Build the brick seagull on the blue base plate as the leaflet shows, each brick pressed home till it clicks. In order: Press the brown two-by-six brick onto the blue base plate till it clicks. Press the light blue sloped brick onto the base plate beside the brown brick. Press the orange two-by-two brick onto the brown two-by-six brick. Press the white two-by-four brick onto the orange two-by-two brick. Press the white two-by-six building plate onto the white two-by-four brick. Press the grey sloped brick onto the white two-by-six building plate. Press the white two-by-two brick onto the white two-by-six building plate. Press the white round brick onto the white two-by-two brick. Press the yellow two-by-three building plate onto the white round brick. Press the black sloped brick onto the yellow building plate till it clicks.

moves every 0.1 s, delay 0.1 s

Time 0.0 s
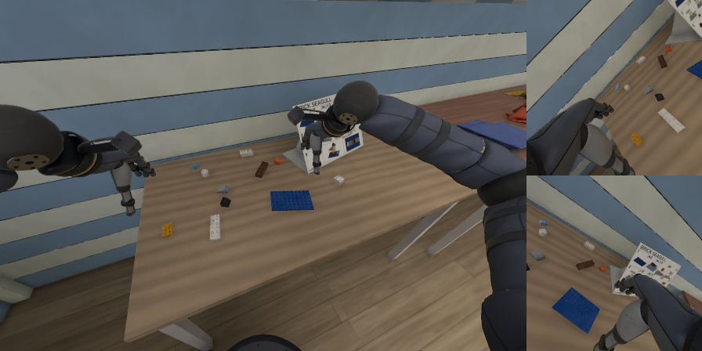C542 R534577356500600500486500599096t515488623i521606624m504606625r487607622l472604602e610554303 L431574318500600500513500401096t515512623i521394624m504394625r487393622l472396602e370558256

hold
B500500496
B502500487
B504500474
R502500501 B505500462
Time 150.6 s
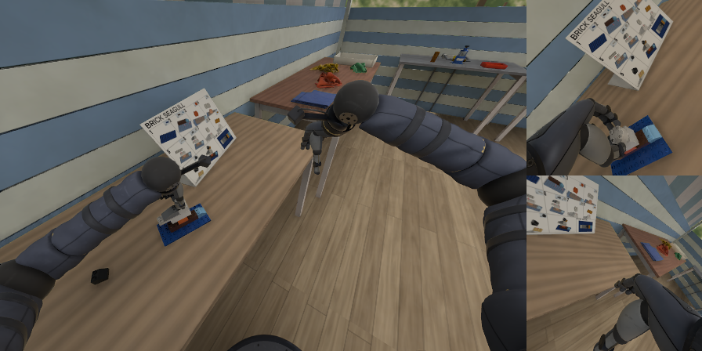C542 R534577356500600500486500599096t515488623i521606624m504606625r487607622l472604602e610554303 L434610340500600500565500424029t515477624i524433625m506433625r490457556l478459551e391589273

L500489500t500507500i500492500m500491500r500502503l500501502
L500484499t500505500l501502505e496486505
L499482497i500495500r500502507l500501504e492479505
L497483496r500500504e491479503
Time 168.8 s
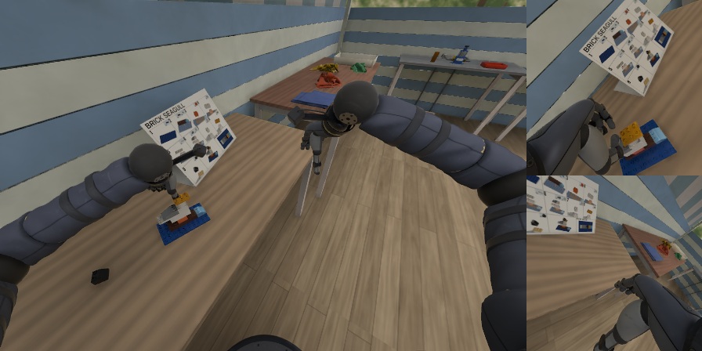C542 R534577356500600500486500599096t515488623i521606624m504606625r487607622l472604602e610554303 L432598339498600503564504423003t517466606i518440608m507457575r490460566l479461559e385574275

L499498499
hold
hold
Lt500500501i500498502
Lt500507508i498489511m499499509
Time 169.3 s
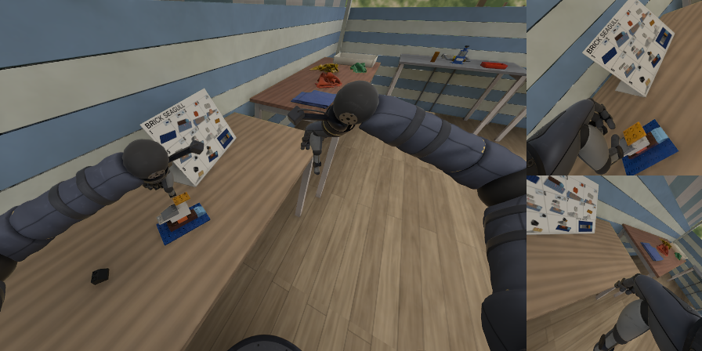C542 R534577356500600500486500599096t515488623i521606624m504606625r487607622l472604602e610554303 L432597339498600503564503423003t517466607i518440609m507457575r490460566l479461559e385573275

Lt500523517i499474517m498486535
Lt500537516i502463513m497459547
Lt500536507i506468504m499442537
Lt498522499i506482499m501459516
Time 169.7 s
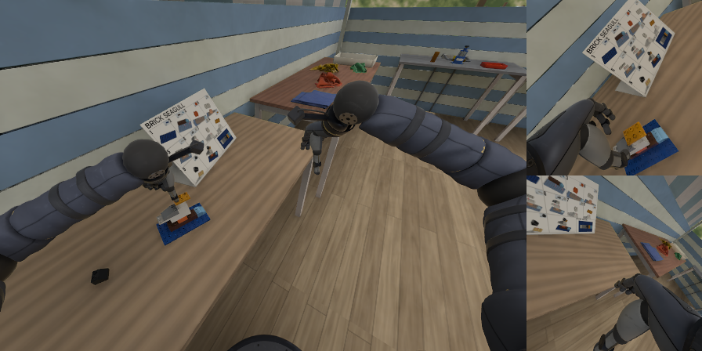C542 R534577356500600500486500599096t515488623i521606624m504606625r487607622l472604602e610554303 L432597339498600503564503423076t518502625i519401626m504420623r490460566l479461559e385573275

Lt498511497i504493498m502477501
Lm502489499
Lt499502500i501499500
hold
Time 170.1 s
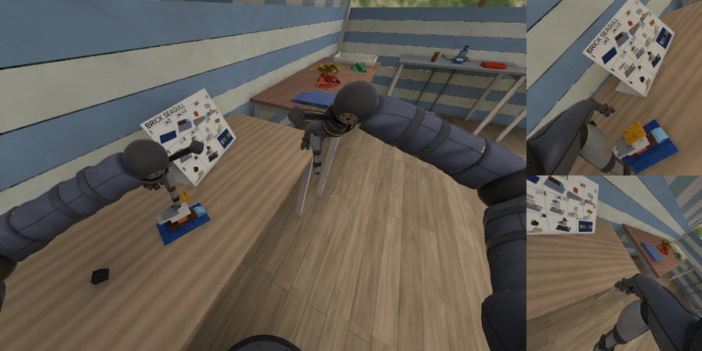C542 R534577356500600500486500599096t515488623i521606624m504606625r487607622l472604602e610554303 L432597339498600503564503423096t515512623i523397625m506395625r490460566l479461559e385573275

Lt500489502i501503500m500506500
L497501497500501500500t500483502i500513501m500513501
L493504493500502500500i500514501m500513501
L486507487500503500500t500490500i500511500m500512500
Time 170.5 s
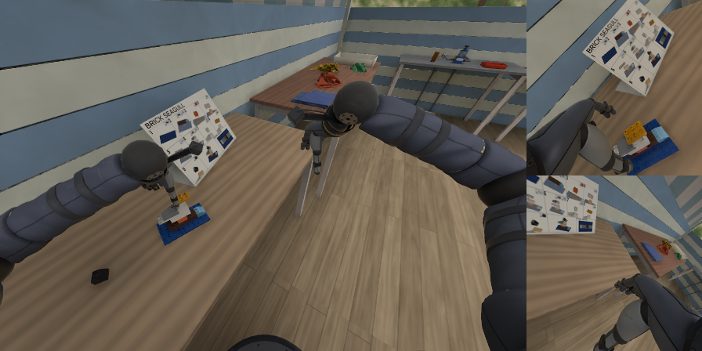C542 R534577356500600500486500599096t515488623i521606624m504606625r487607622l472604602e609554303 L430598337498600503562503422074t515496625i524409626m506407626r490460566l479461559e383573272

L481508481499503499500t500490500i500510500m500511500
L474509475499503499500t500489500i500510500m500512500
L469510470500503500500t500490500i500511500m500512500
L466510467500503500500t500497499i500501499m500502499r500500499
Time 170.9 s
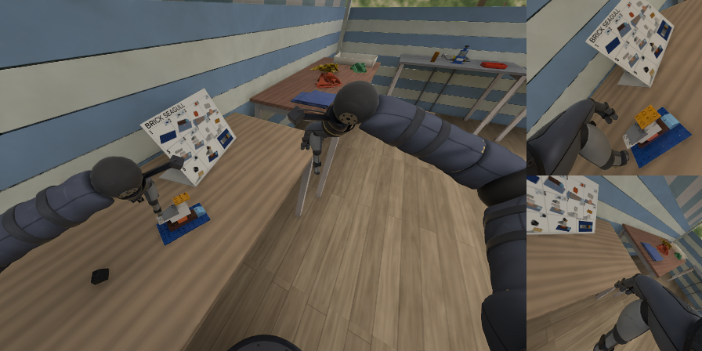C542 R534577356500600500486500599096t515488623i521606624m504606625r487607622l472604602e610554303 L420602327499600502559503419051t515486625i524420626m506420626r490460566l479461559e373572256

L465509466499503500500t500487498i500506499m500506498r500500498l500500498
L465509466499502500500t500501500i500501500m500501500r499500500l500500501
L466510467499502500500t500491499i500508500m500507499r500500499l500500499
L466512467499503499500t500504501i500501501m500500501r500500501l500500501
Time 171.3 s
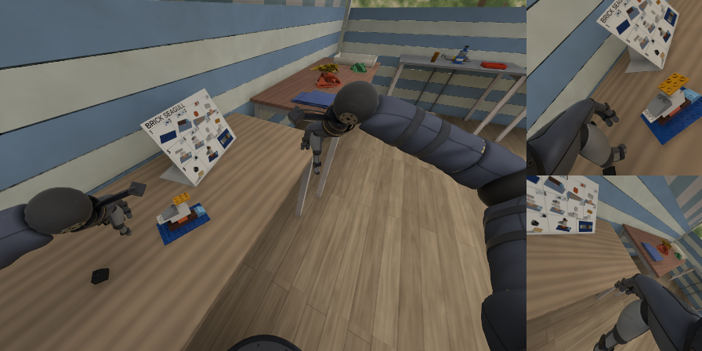C542 R534577356500600500486500599096t515488623i521606624m504606625r487607622l472604602e610554303 L405606312499600501556502417041t515480624i524424625m506424625r490460565l478461559e364562230

L466514467500503499500
L467517468500503500500i500498500
L470521471499503500500t500502500
L477524478499503500500
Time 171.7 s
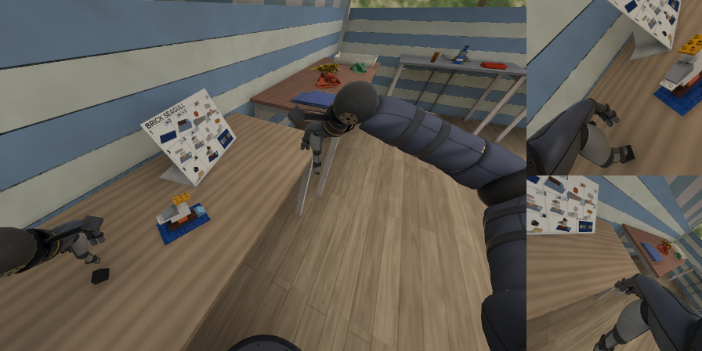C542 R534577356500600500486500599096t515488623i521606624m504606625r487607622l472604602e610554303 L391614298499600501552501414044t515483625i524424626m506424625r490460566l478461559e366543208

L485525486500503499500e504490487
L492520493500502499500
L497513498500502500500
L500507499
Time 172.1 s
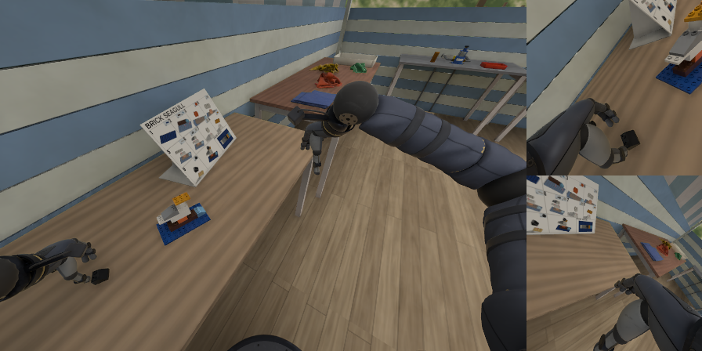C542 R534577356500600500486500599096t515488623i521606624m504606625r487607622l472604602e610554303 L387623293500600500548500412044t515483625i524424625m506424625r490460566l478461559e367541205

hold
hold
L500505500
L500511501
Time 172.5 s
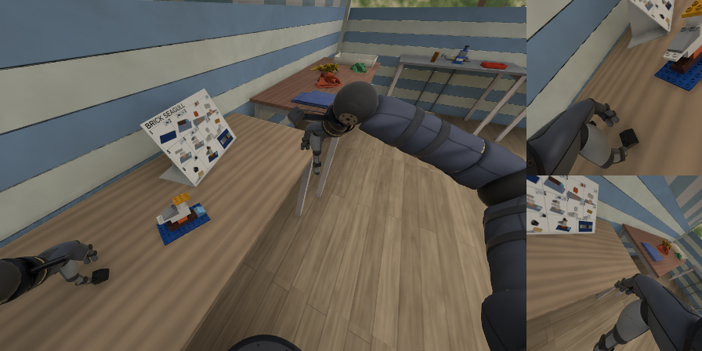C542 R534577356500600500486500599096t515488623i521606624m504606625r487607622l472604602e610554303 L387625293500600500548500412044t515483625i524424625m506424625r490460566l478461559e366541205

L500516501
L500518500500499500500
L501516499
L500511500t500495500i500504500m500505500
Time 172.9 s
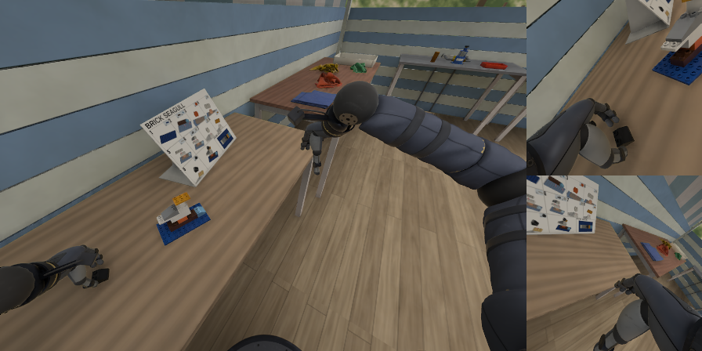C542 R534577356500600500486500599096t515488623i521606624m504606625r487607622l472604602e610554303 L387631293500600500549500413044t515483625i524424625m506424625r490460566l478461559e365544208

L500507500t500494500i500505500
L500504500i500505500m500505500
L500502500t500495500i500505500m500505500
Lt500495500i500505500m500505500
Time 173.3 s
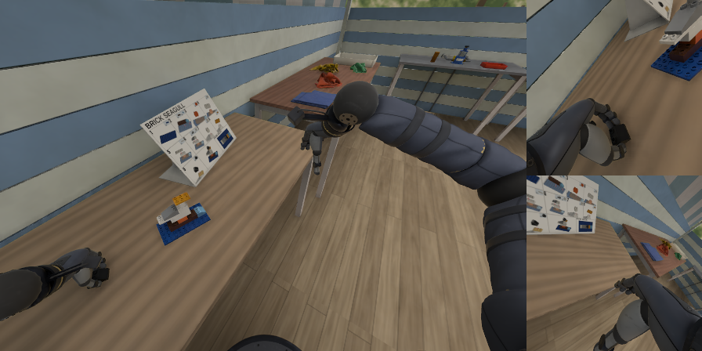C542 R534577356500600500486500599096t515488623i521606624m504606625r487607622l472604602e610554303 L387633293500600500549500413032t515477625i524430625m506430626r490460566l478461559e365546209

Lt500495500i500505500m500505500
Lt500498499i500501499m500501499
Lt500493498i500503499m500503498r500500499l501500499
Lt501487497i499505499m500505498r500500497l501500497
